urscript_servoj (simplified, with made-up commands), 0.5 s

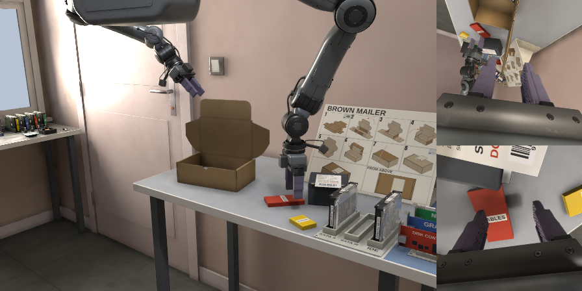R joints 53 56 -122 97 -27 -26 -5, 248 -349 853, 0 0 -100, -81 -58 0, 70. L joints 71 53 -99 102 -38 17 49, 441 112 1117, -4 -71 -71, 100 0 -6, 40. Torso joints 671. Base. Camera -906 -747 1307, 84 48 -25, 49 -87 -3
right: servoj([0.9208, 0.9818, -2.1266, 1.6869, -0.4737, -0.4486, -0.0796])
right: rq_move(65)
left: servoj([1.2404, 0.9166, -1.7195, 1.7869, -0.6593, 0.2934, 0.8621])
left: rq_move(148)
set_torso([0.671])
set_base([0.000, 0.000, 0.0000])

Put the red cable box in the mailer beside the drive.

right: servoj([0.9337, 0.9475, -2.0993, 1.6266, -0.5140, -0.4054, -0.0705])
left: servoj([1.2116, 0.9261, -1.7234, 1.8320, -0.6164, 0.2240, 0.8407])
set_base([0.000, 0.000, 0.0001])
